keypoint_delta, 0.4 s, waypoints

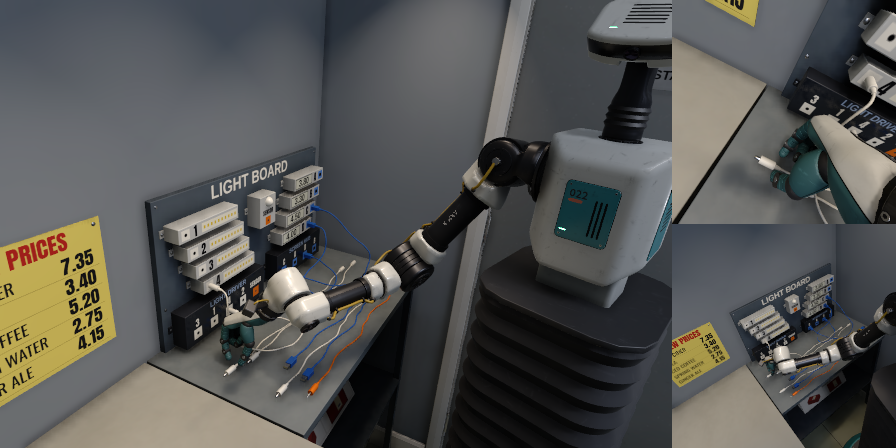R -187 669 810, -10 97 -20, -87 2 49, 11, tips 15 28 124, 15 65 126, 7 44 75, -10 40 66, -22 39 60. Base. Camera 701, 2 38 93, 100 -6 0

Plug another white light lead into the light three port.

R495520493504499498496499503t501500500i500500500m500500500r500500500l500500500 B500500500
